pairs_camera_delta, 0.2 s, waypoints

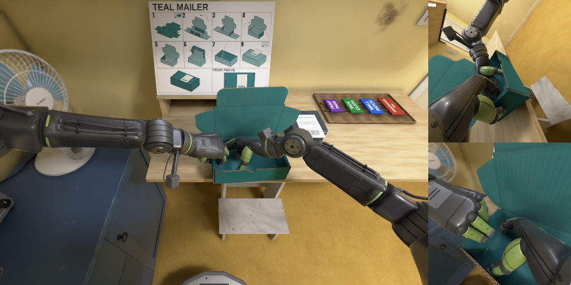R 45 68 627, -60 71 35, -38 -65 66, 79, tips 14 0 124, 24 93 125, 6 95 126, -10 40 66, -21 39 59. L 1 57 606, 12 38 92, -98 17 5, 9, tips 13 -33 123, 23 -57 124, 7 -57 123, -10 -43 56, -22 -41 51. Base. Head 0 49. Camera 1409, 0 -66 -75

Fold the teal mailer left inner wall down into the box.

R: position x=-2 y=+1 z=-1 rotation rx=+0.1 ry=-0.6 rz=-0.7 grip=+6 thumb thumb_x=+2 thumb_y=-4 thumb_z=+0 index index_x=+2 index_y=+3 index_z=+0 middle middle_x=+0 middle_y=-1 middle_z=+0 ring ring_x=-1 ring_y=+0 ring_z=+1 little little_x=+1 little_y=+0 little_z=-1 | L: position x=+2 y=-1 z=-1 rotation rx=+0.2 ry=+0.3 rz=+0.2 grip=-9 thumb thumb_x=+1 thumb_y=-26 thumb_z=-11 index index_x=-2 index_y=+11 index_z=-5 middle middle_x=-1 middle_y=+8 middle_z=-4 ring ring_x=+0 ring_y=+1 ring_z=+1 little little_x=+1 little_y=+0 little_z=+1 | base forward=+0 left=+0 turn_left=-0.1 | head pan=+0.5 tilt=-0.2
